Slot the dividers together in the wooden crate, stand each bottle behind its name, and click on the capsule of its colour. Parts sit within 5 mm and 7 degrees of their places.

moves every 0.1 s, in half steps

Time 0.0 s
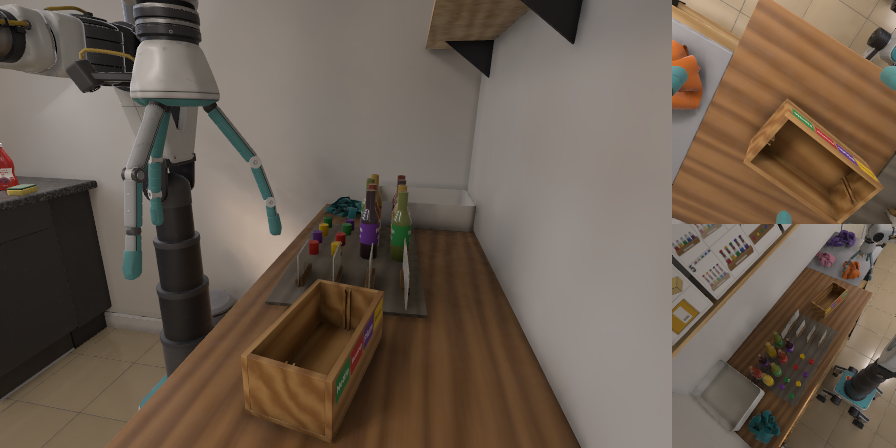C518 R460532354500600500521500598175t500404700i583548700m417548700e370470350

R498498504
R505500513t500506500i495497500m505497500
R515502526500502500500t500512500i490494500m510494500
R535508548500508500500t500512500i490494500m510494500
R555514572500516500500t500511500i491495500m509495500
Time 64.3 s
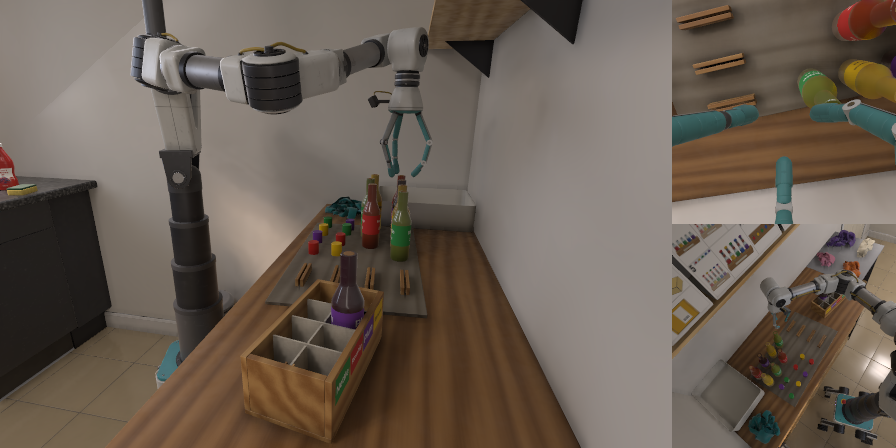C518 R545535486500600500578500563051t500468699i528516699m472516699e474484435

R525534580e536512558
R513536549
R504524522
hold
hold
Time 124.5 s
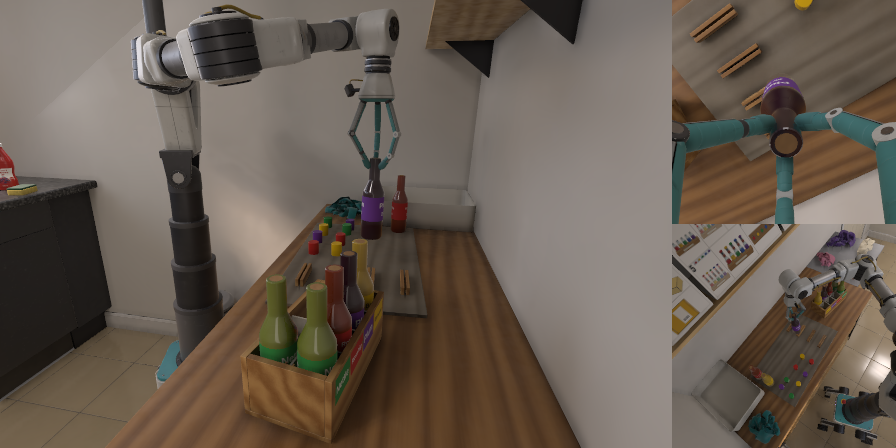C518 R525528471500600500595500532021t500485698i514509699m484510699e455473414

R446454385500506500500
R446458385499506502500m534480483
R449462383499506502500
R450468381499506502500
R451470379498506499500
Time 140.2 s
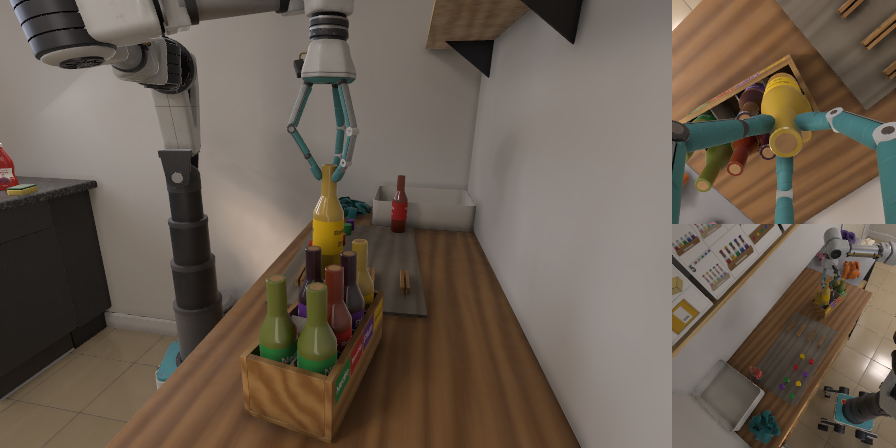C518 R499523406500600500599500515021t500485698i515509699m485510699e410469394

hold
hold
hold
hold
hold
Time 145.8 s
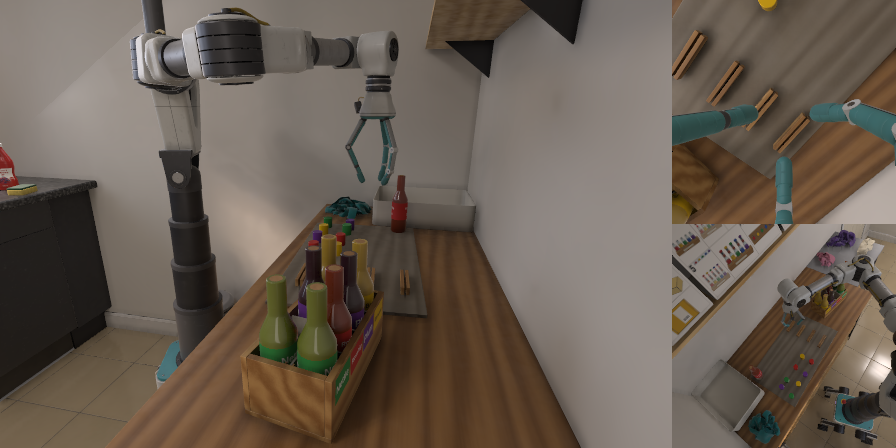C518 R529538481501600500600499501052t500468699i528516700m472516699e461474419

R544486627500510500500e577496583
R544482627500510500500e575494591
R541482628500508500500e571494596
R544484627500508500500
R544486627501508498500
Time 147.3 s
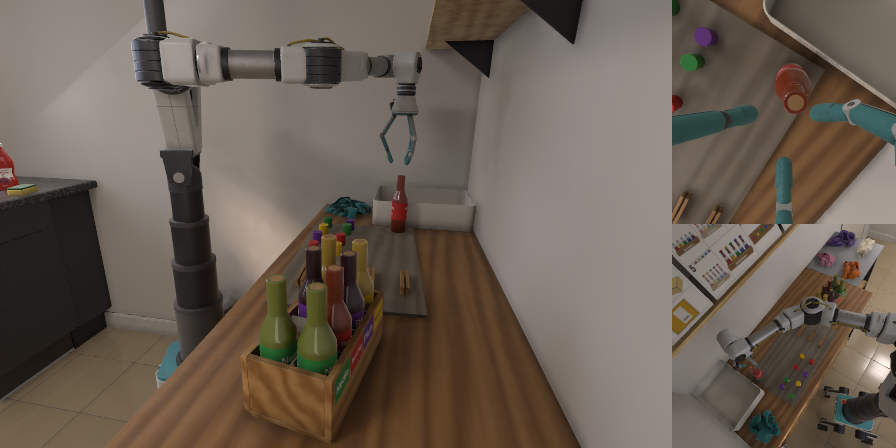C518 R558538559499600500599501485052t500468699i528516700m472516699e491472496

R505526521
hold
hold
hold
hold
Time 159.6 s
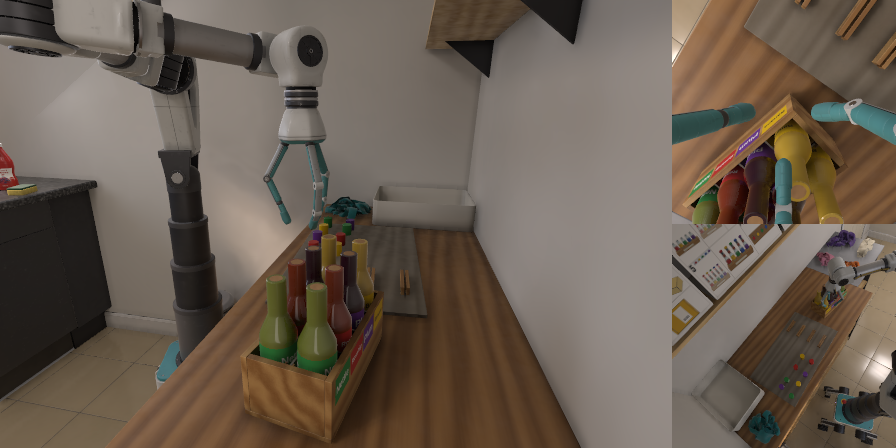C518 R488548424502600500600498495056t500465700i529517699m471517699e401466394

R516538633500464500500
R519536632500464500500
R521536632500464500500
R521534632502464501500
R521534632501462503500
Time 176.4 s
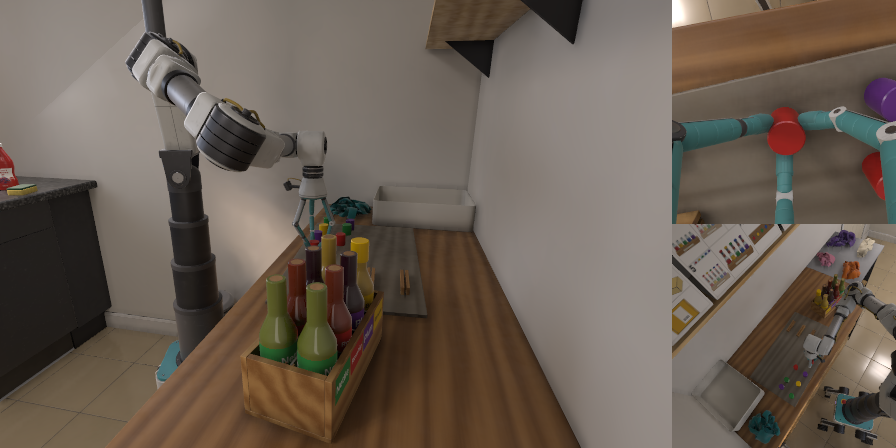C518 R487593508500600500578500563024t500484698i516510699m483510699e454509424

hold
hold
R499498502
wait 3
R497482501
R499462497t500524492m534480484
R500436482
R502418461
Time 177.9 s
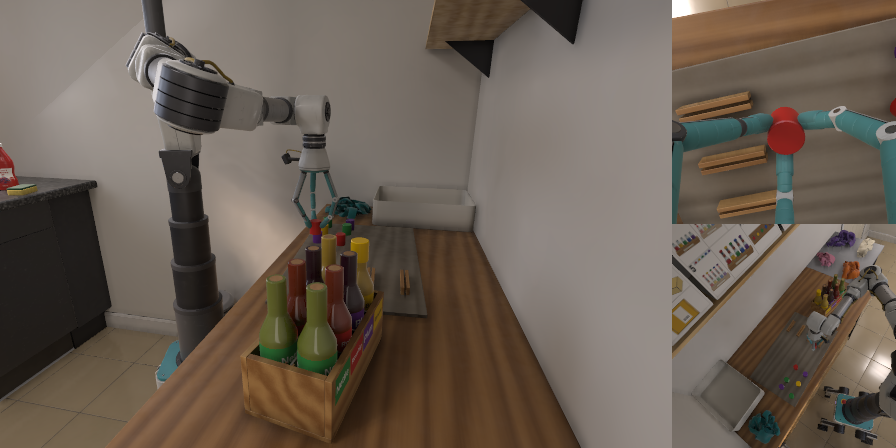C518 R489569486500600501578500563024t500483698i517510699m484510699e444492409

R512436383
R512440383
R513444381
R513444381
R513446381
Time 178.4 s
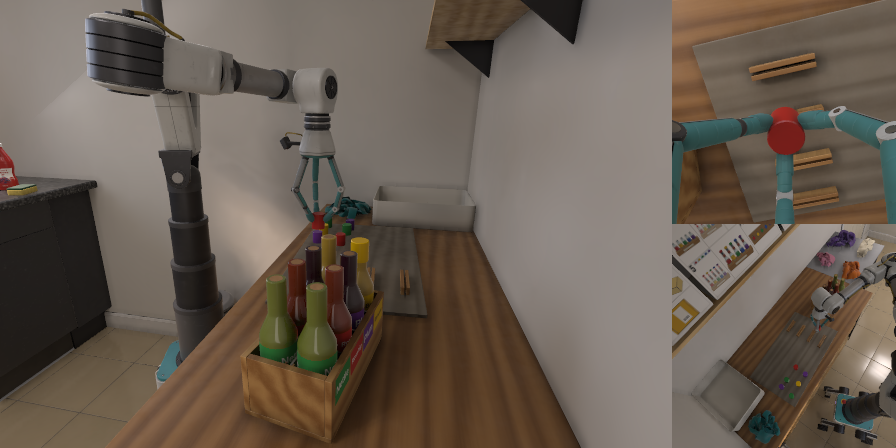C518 R492557460500600501578500563024t500483698i517510699m484510699e426478399

R511448380
R512448378498500499500
R512448378
R514448379
R514448379
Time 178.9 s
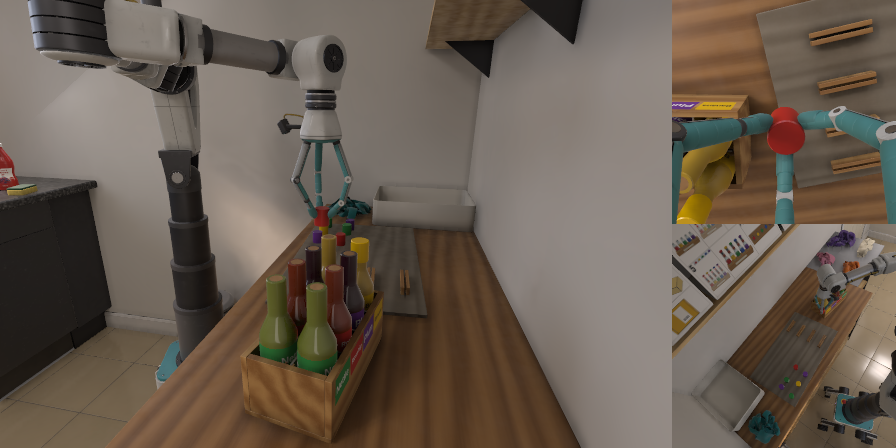C518 R496547433500600500578500563024t500483698i517510699m484510699e413469395

R515448380t500524491i466481483m533479484
R514452379
R512454378
R512460374
R512462374e496504498
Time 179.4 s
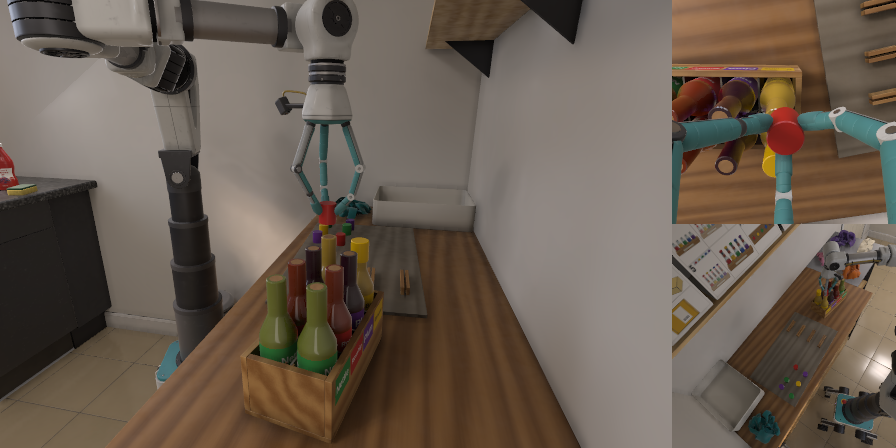C518 R499537406500600501578500563024t500483698i516510699m483510699e407466394

R512466374
R509468375
R507474378
R508476386m534481484
R506486409
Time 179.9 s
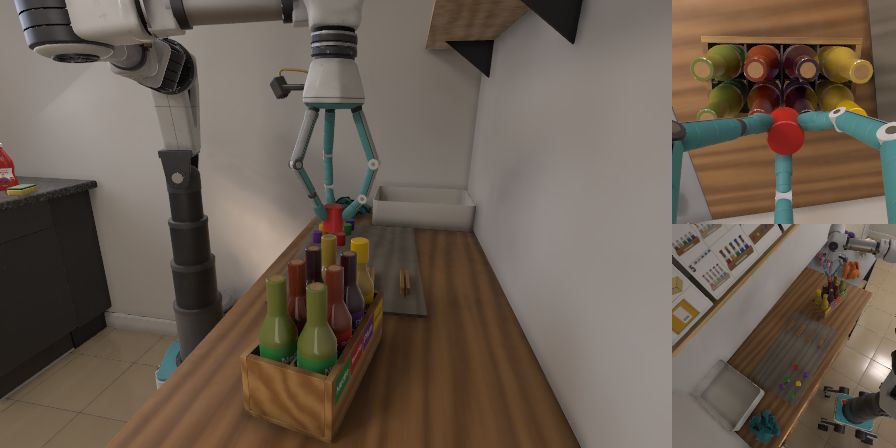C518 R502532379500600501578499563024t500483698i516510699m483510699e410467394

R504494435
R499498466
R497498487
hold
hold
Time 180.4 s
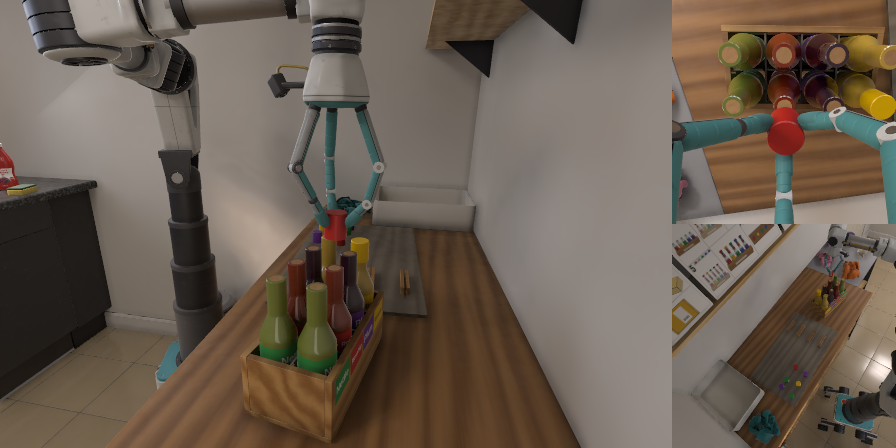C518 R502532372500600500578500563024t500483698i516510699m483510699e412468395

R496512503498500499500i467480484
R495530502499500497500
R495546502500500496500
R493554501500500496500
R495548502500500496500
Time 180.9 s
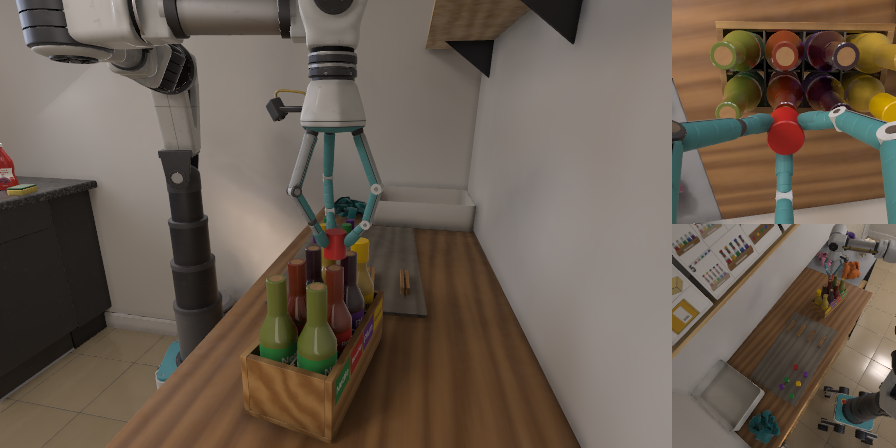C518 R502540372502600500578499563024t500483698i516510699m483510699e410468394

R496540503
R498532504
R498532504
R496536503
R497540501
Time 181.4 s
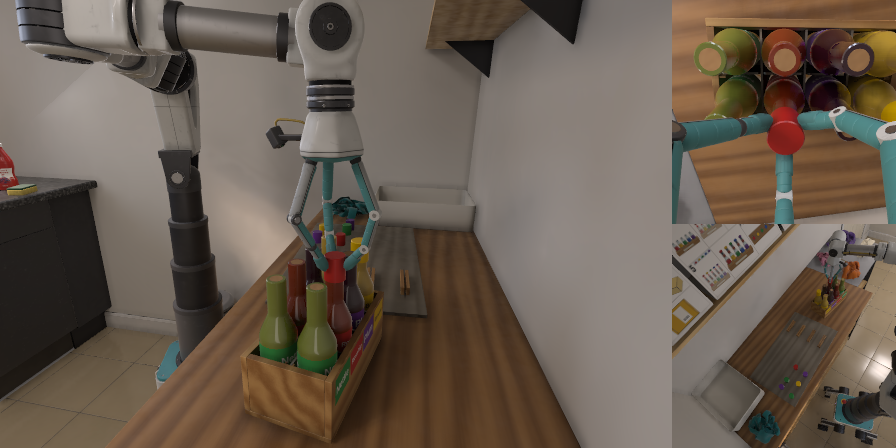C518 R502548372503600500578498563024t500483698i516510699m483510699e410468394

R497536501
R499528502t500523492m534481483
R498524504
R496524503
hold
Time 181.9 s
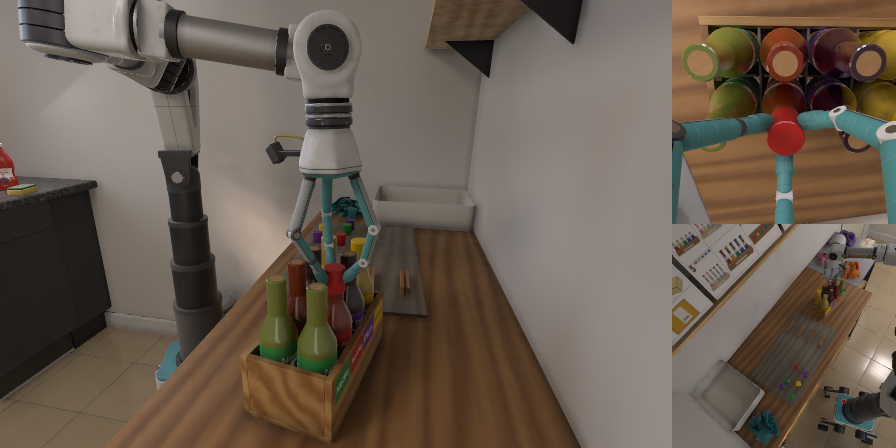C518 R502553372503600500578498563024t500483698i516510698m484510698e410468394

hold
R499508502t500526490i468481485m532481485
R497498501
R497492501
R497490501
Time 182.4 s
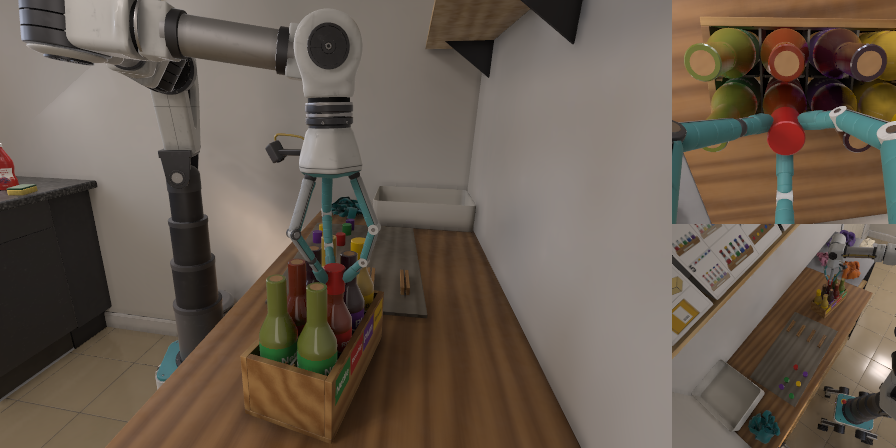C518 R502552372503600500578498563024t500484698i517510699m484510698e410468394

R497490501
hold
hold
hold
R496494504t500513496i483490494m517490494
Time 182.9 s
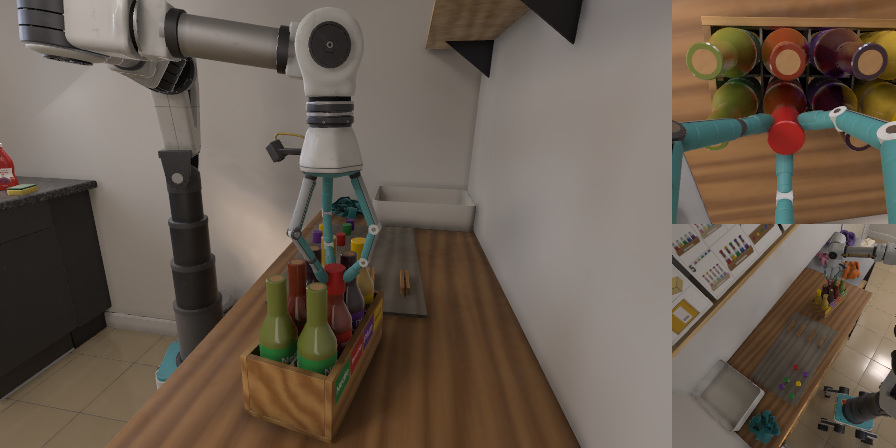C518 R502552372502600500578498563024t500484698i517510699m484510699e410468394

R496496504t500501500i500500501m501500500
Rt500499500i501500500m499500500
R498498504t500499500i501500500m499500500
Rt500498499i501501499m499500499
R498496504t500498499i502501499m499501499
R496480503t500490500i507504500m493504500
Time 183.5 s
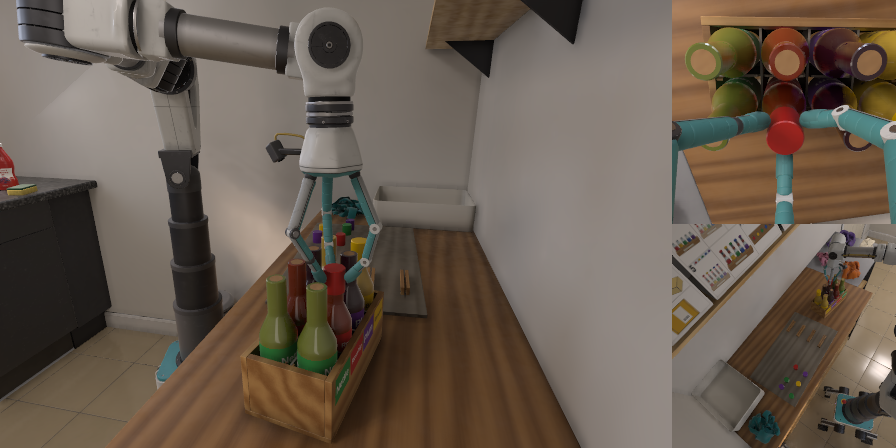C518 R502552372503600500578498563031t500480698i519512699m481512699e410468394

R496462503t500486502i510505501m490506501
R497452505m492504501
R496452512
R498458535i502501500m498500500
R499466560
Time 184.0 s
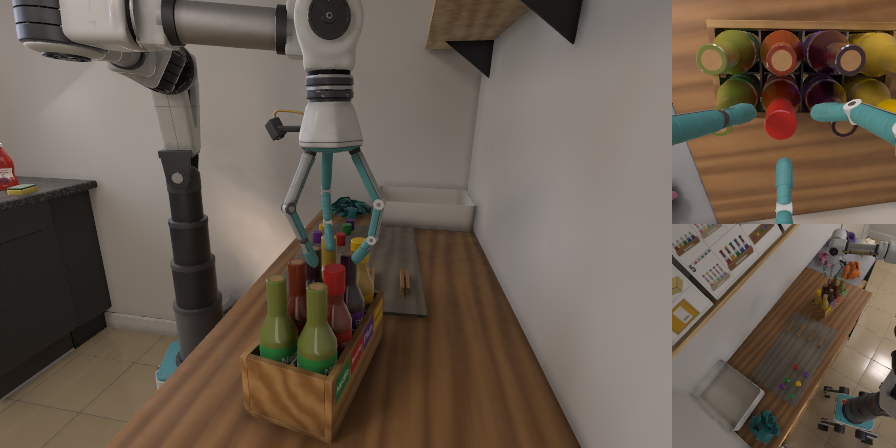C518 R502544374503600500578498563055t500466700i529517700m471517700e409467394

R501472592
R500476616
R499484631
R499494636
R497506635
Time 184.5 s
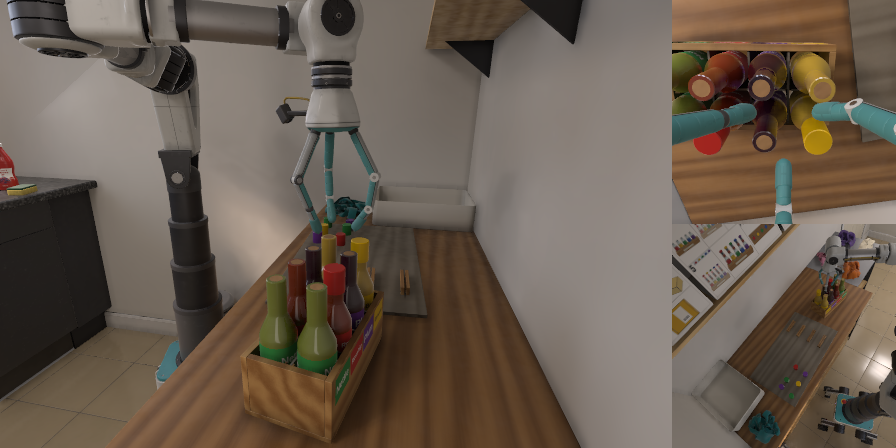C518 R502540397503600499578498563056t500466700i530517700m470517700e408466394

R497518635
R495526634
R496532632501500503500
R498534633
R501536632
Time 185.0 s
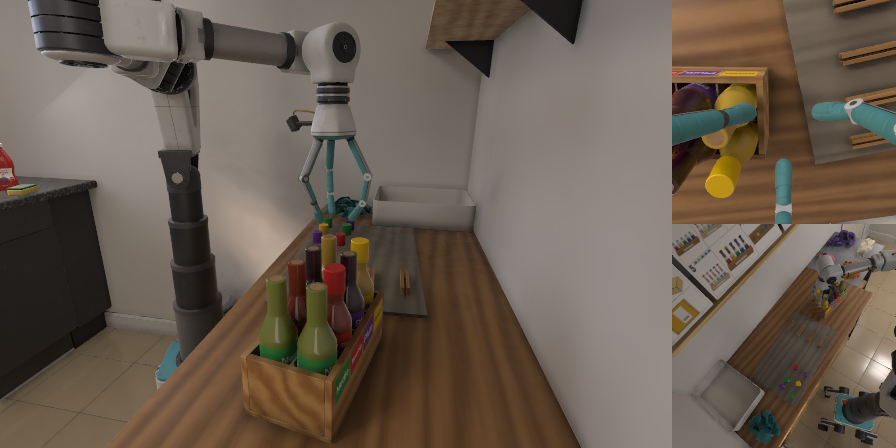C518 R502546426502600499578499563056t500466700i530517700m470517700e414470395

R501536632502500501500
R501534632
R501532632e568530521
R501532632e570530526
R502530633e575536533
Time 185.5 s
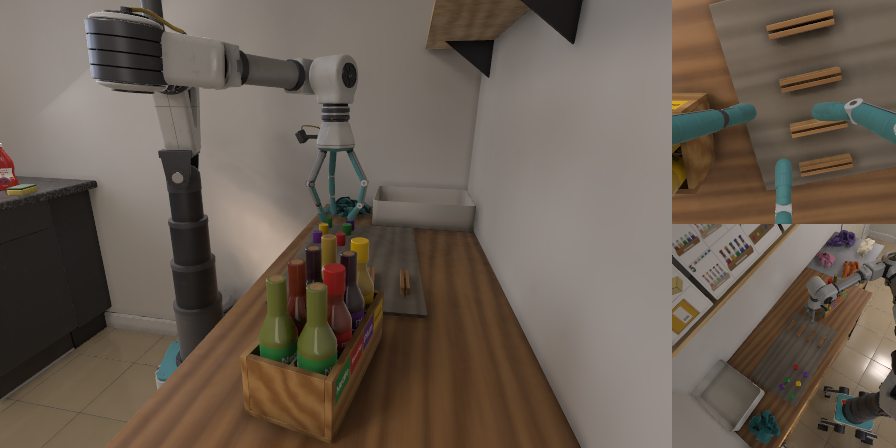C518 R503554454502600500578499563056t500466700i530517700m470517700e429478400

R502532633e579544539
R503534631502500501500e580550547
R505534632e582552555
R503534631
R503534631
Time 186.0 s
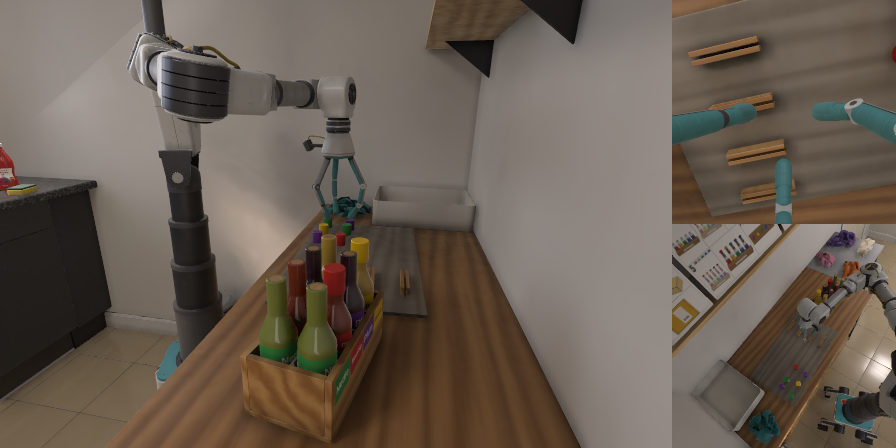C518 R505562483501600500578499563056t500466700i530517700m470517700e448489411

R504536630500500500500
R504538630
R504542630
R503544627500500500500
R504550621e554544588
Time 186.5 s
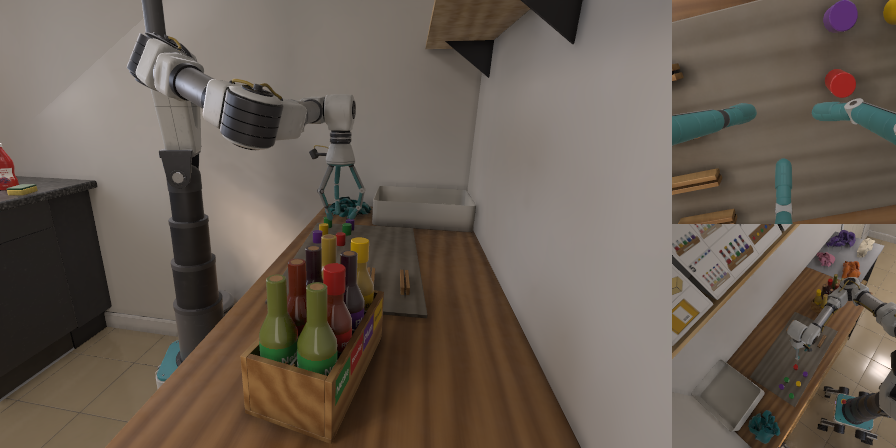C518 R506570508500600500578500563056t500466700i530517700m470517700e464501430

R503554609
R503552580
R499546551
R497530523
hold
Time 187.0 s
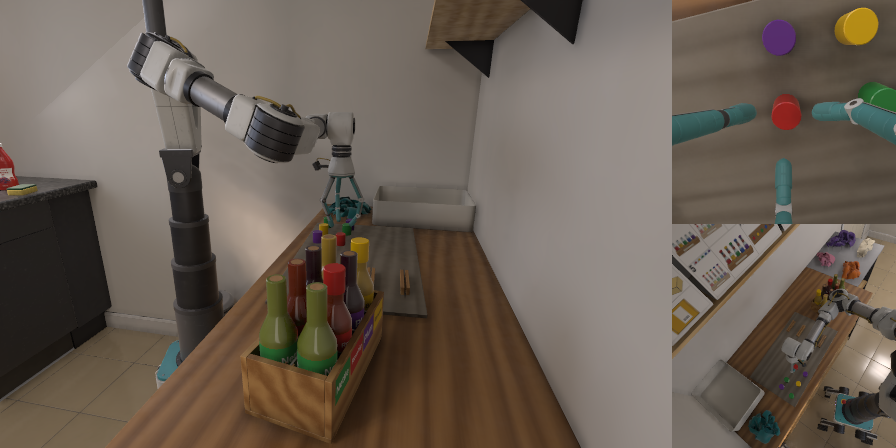C518 R507582526500600499578500563056t500466700i530517700m470517700e471509443

hold
hold
hold
R499510502t500505500i495497500m505498500
R499524502
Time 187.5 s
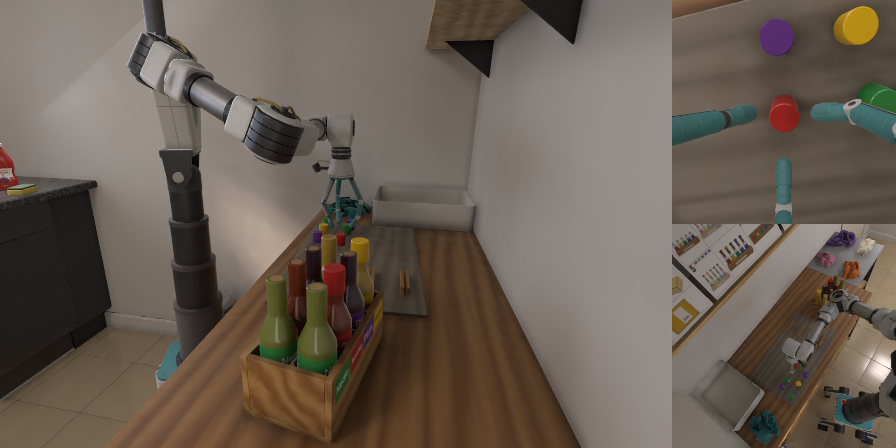C518 R507583527501600500578500563050t500469700i527516700m473516700e471509443

R499542502t500505500i495497500m505498500
R496550503t500505500i495497500m504497500
R496546503t500505500i495497500m504497500
R497536501t500505500i495497500m504497500
R497520501500500500500t500505500i495497500m504498500
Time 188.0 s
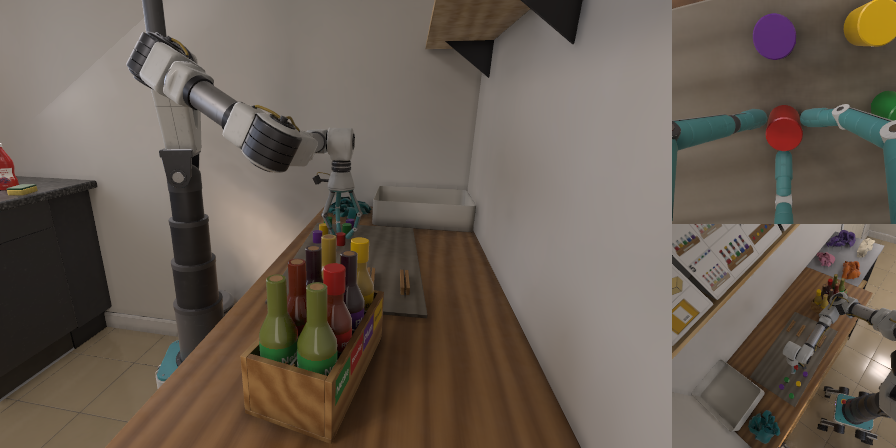C518 R507593527500600500578500563033t500477700i519511700m479512700e469513444

Rt500505500i495497500m504498500
Rt500505500i495497500m504498500
Rt500501500i499500500m501500500
Rt500510496i487493495m513493495
Rt500520492i475485488m525485489
R499498502t500528489i465479483m534480484
